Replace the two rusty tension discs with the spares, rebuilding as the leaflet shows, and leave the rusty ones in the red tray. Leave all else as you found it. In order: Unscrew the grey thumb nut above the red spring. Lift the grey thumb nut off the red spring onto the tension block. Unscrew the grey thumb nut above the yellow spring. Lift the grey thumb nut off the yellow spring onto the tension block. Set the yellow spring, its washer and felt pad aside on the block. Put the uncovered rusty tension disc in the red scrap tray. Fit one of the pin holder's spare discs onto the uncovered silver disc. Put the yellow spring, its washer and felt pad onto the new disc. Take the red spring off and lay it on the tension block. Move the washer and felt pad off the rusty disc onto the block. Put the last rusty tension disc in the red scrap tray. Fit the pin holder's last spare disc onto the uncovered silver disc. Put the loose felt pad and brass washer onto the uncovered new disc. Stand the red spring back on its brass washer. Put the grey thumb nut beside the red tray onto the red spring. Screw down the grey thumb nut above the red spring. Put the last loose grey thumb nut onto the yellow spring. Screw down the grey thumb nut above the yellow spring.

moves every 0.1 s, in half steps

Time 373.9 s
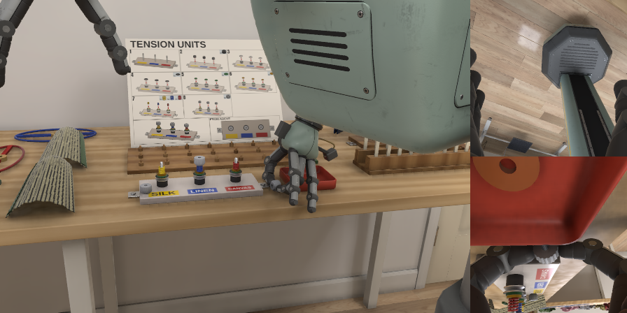C520 R521588447458588479540496408017t500480629i523599632m500514629r477599632e615485472 L447519378500600501581499559126t500576645i523426647m500426647r477426647e418432311

Rt500508496i500494505m500489495r500494505
Rt500508497i500494505r500494505
Ri500493504r500493505
Ri500493504r500493504
Ri500493504r500493504
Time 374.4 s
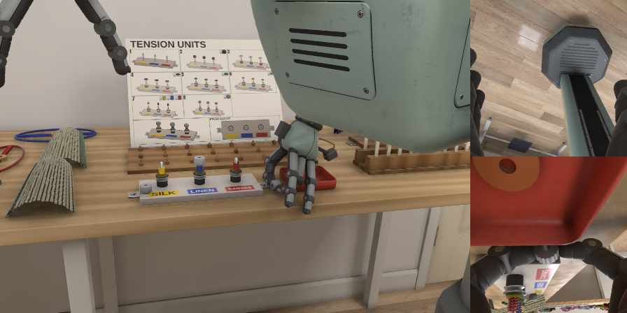C520 R521588447458588478540496408016t500481628i523589639m500514630r477589639e615485472 L447519378500600501581499559126t500576645i523426647m500426647r477426647e418432311

Ri500493504r500493504
R500496500i500493504r500493504
R500492500i500493504r500493504
R500490500
R500488500i500493503r500497501
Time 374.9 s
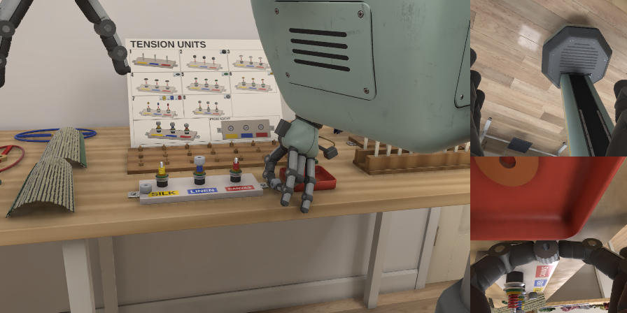C520 R521587446458588478540496408016t500481628i523584642m500514630r477580644e616484472 L447519378500600501581499559126t500576645i523426647m500426647r477426647e418432311

R500482500
R501476498
R503472499
R503482499
hold
